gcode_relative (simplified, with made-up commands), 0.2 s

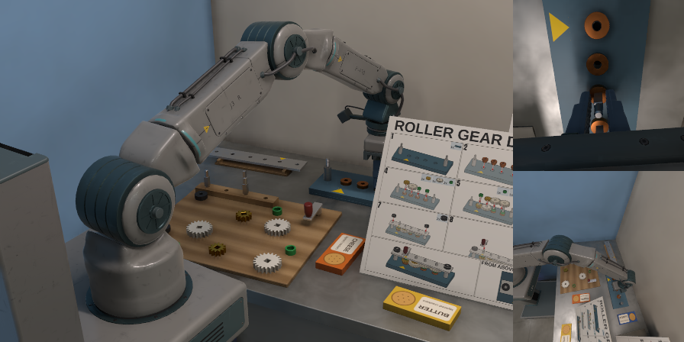R 730 -78 42, 0 0 -100, 98 19 0, 18. Base. Camera -539 -693 765, 72 54 -44, 58 -81 -5

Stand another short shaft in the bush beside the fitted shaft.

G91 G1 X0.0 Y0.0 Z0.7 A0.0 B0.0 C0.0 S23.8
